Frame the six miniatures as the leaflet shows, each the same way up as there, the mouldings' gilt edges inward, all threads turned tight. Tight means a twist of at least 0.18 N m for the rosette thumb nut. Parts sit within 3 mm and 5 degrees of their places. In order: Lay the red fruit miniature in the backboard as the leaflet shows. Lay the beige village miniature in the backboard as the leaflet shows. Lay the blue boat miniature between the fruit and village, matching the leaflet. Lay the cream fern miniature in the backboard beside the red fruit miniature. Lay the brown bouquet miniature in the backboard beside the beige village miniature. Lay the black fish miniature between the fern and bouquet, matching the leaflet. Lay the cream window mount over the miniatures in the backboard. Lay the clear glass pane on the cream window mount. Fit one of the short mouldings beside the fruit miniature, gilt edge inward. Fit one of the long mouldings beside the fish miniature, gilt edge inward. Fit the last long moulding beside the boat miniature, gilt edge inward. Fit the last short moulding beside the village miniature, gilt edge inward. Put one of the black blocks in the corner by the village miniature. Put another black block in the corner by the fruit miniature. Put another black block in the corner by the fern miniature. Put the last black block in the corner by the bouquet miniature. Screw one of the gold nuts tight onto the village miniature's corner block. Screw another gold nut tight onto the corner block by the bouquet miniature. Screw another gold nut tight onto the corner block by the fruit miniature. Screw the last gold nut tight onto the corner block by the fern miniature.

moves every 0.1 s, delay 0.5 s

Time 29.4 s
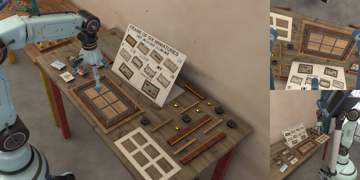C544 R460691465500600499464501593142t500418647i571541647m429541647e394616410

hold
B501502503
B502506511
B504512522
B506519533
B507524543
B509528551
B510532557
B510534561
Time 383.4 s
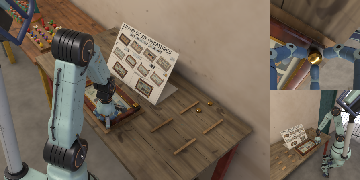C544 R472759461500600500428500431032t500476633i521512633m479512633e456622419

hold
Ri495497500m504498500
Rt500504500i495497500m504498500
Rt500499499i499500499m501500499
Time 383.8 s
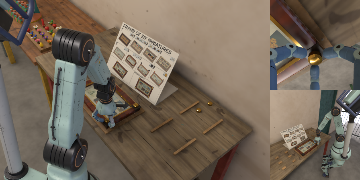C544 R472760461500600500449499414032t500476633i521512633m479512633e456622419

Rt500501498i497498497m503498498
Rt500503497i494497495m506497496
Rt500505497i493496495m507496495
R500499500500502500500m507496496
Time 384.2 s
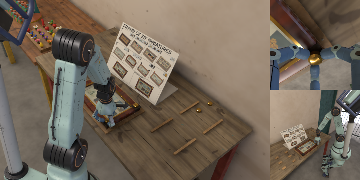C544 R472759461500600500448499414023t500481633i517509633m483510633e456622419

R500499500500513500500
R500499500500526500500
R500499500500539500500
R500499500500550500500
R500499500500555500500
R500499500500555500500
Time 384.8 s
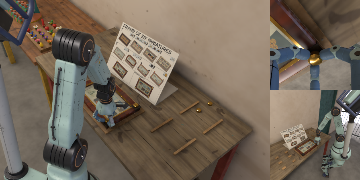C544 R472760461500600500447499415021t500482632i516509632m484509632e456622420

R500499500499554500500
R500499500499555500500
R500499500500555500500
R500498500500555500500
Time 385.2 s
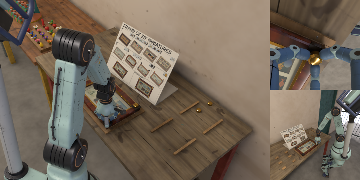C544 R472760461500600500410500455021t500482632i516508632m484509632e456622419

R500499500500555501500
R500499500500555501500
R500499500499555500500
R500499500499555500500
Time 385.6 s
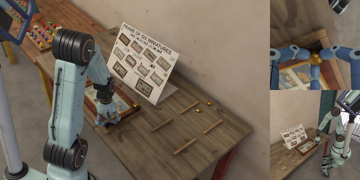C544 R472760461500600500407500536021t500482632i516508632m484509632e456622420

R500499500500554500500
R500499500500555500500
R500499500500556500500m505496496
R500499500500555500500
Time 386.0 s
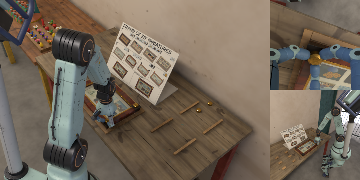C544 R472760461500600500464500593021t500481632i516508632m484509632e456622419

R500499500500555500500
R500499500500556501500
R500499500500555501500
R500499500500555500500
